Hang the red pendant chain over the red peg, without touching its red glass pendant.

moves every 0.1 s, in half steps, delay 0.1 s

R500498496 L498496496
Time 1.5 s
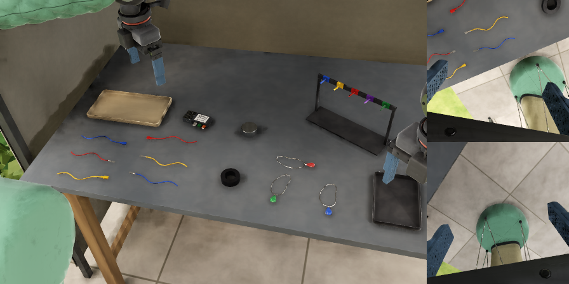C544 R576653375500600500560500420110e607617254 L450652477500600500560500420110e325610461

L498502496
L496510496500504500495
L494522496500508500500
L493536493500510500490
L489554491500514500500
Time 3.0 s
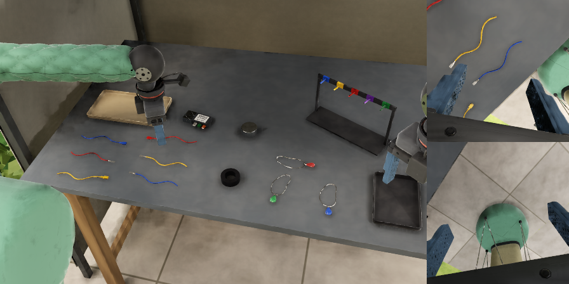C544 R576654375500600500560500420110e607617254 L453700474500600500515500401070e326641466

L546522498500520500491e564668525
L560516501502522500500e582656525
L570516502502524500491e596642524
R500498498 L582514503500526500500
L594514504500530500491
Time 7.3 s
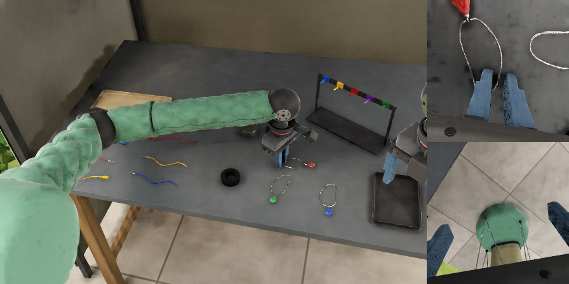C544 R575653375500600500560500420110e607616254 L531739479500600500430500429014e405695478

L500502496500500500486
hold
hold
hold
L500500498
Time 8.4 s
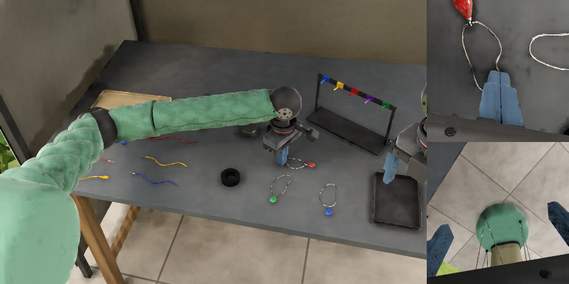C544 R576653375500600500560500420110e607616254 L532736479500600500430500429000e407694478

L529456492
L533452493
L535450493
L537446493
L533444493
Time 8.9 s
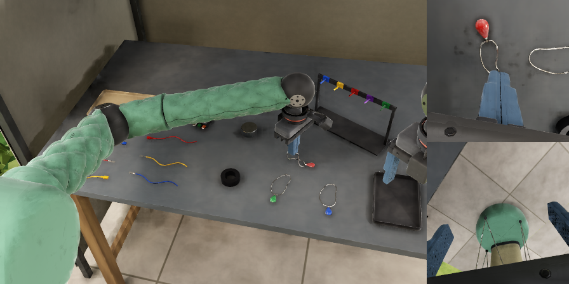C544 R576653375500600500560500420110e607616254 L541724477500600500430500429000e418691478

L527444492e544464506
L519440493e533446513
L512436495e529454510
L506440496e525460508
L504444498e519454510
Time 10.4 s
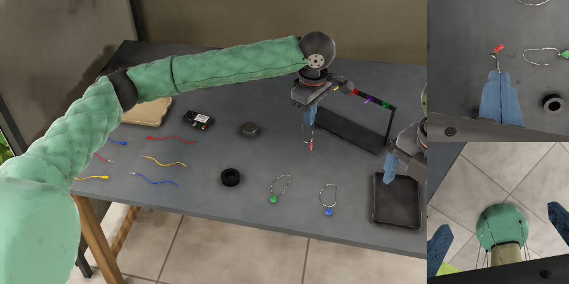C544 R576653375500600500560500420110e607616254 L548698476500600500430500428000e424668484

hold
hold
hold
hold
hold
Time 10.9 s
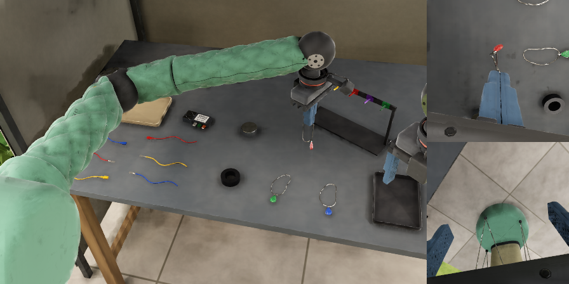C544 R576653375500600500560500420110e607616254 L548698476500600500430500428000e424668484

hold
hold
hold
L504496502
L511496507
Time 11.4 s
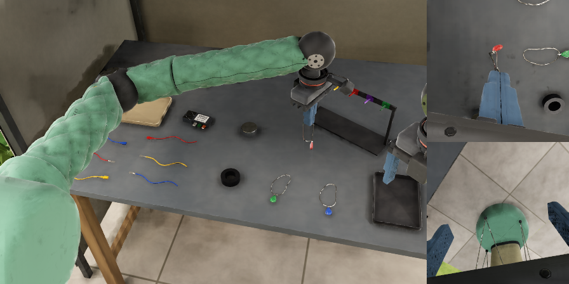C544 R576653375500600500560500420110e607616254 L548699476500600500430500429000e424668484

L523496516
L534496527
L545496538
L555494545
L562494551
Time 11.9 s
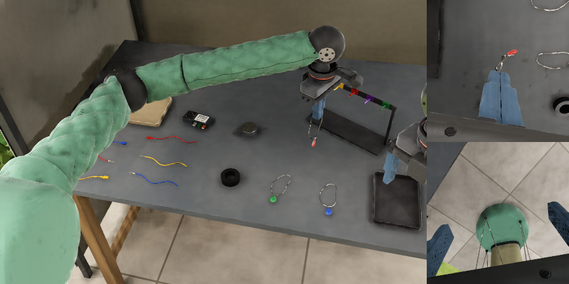C544 R576653375500600500560500420110e607616254 L557698484500600499430499429000e435667482

L566496555e582482479
L562496553
L556494549
L549494544
L543496540
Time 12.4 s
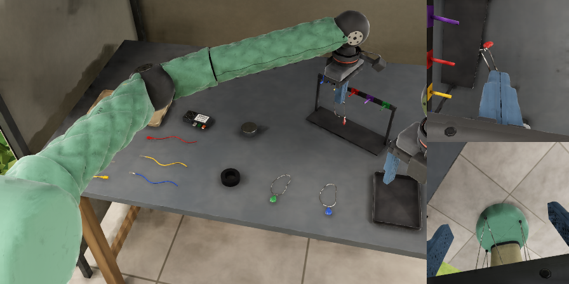C544 R576653375500600500560500420110e607616254 L574698499500600499430499429000e452662477

L533498533
L526500524
L518502520
L515504515502500500500
L509504511
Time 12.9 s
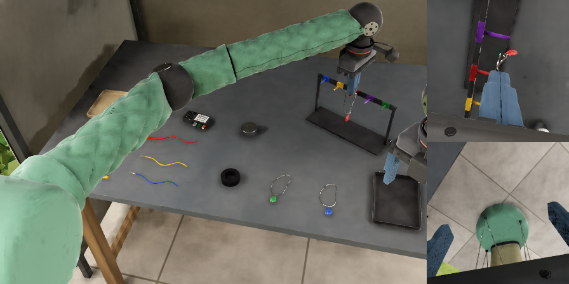C544 R576653375500600500560500420110e607616254 L582699507500600499430499429000e461660473

L505504506
L504502502
hold
hold
hold
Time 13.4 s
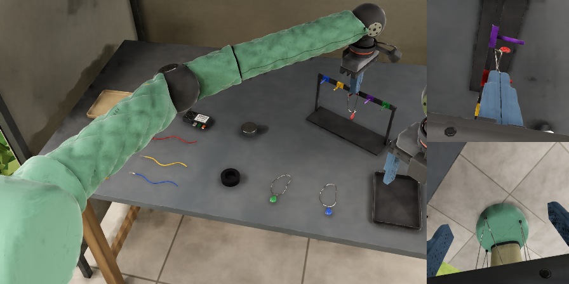C544 R576653375500600500560500420110e607616254 L584701509499600500430500428000e463660472

hold
hold
hold
hold
hold
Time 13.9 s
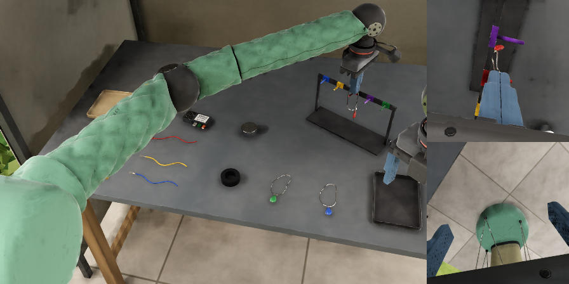C544 R576653375500600500560500420110e607616254 L584701509500600500430500428000e463660472

hold
hold
hold
hold
hold
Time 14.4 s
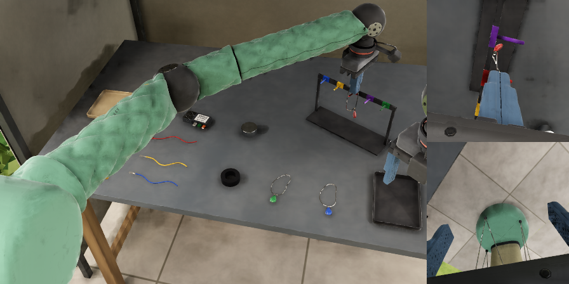C544 R576653375500600500560500420110e607616254 L584701509500600500430500428000e463660472

L498498498500500500515
hold
hold
hold
hold
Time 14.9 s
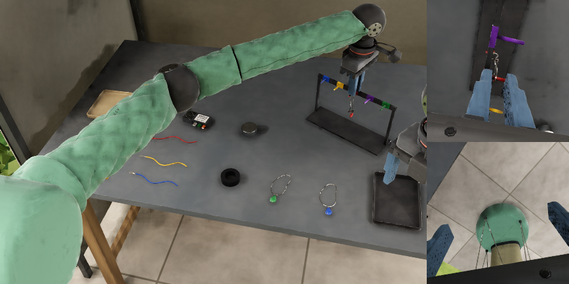C544 R576653375500600500560500420110e607616254 L584701509499600500430500428015e463660472

L498492498
L498488498500500498508
L498478498
L494468496500500500521
L489456489
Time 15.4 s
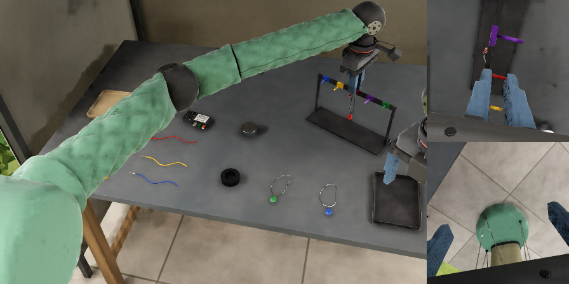C544 R576653375500600500560500420110e607616254 L584698509500600500430500429033e462659472

L482446480500500500516e506480500
L472440470e489478507
L461438463500500500513e483486511
L461442461
L465448463500500500505
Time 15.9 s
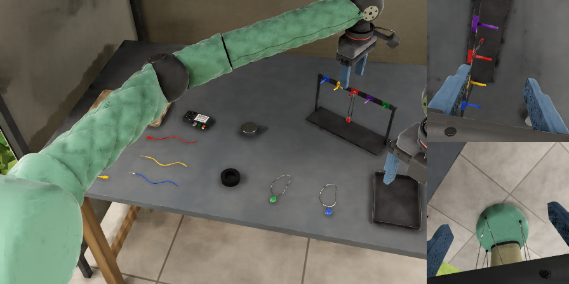C544 R576653375500600500560500420110e607616254 L578685502500600500430500429065e456655476

L472460470
L482472480e504488500
L489482487e508484499
hold
hold
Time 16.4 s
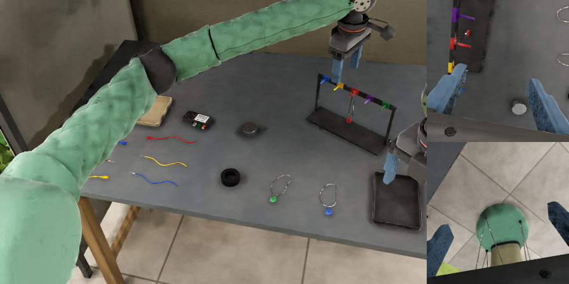C544 R576653375500600500560500420110e607616254 L572676496500600501430501429070e449651479

R498498498
hold
hold
hold
hold
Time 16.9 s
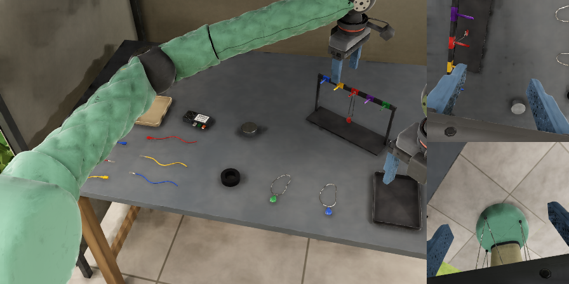C544 R576653375500600500560500420110e607616254 L572676496500600500430500429070e449651479

hold
hold
hold
hold
hold
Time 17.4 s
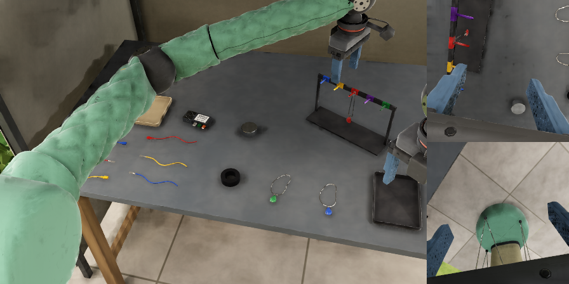C544 R576653375500600500560500420110e607616254 L572676496500600500430500429070e449651479

done
